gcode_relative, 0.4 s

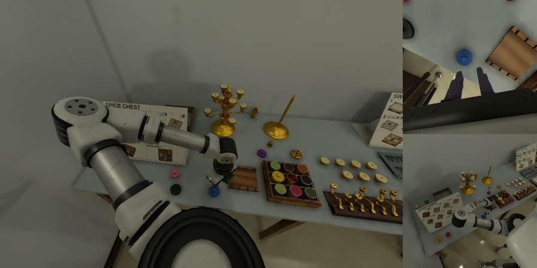R 513 -77 102, -1 -1 -100, 61 -79 1, 30. Base. Head 0 48. Camera 248 0 697, 67 0 -74, 0 -100 0

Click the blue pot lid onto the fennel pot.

G91 G1 X-2.3 Y10.7 Z-25.3
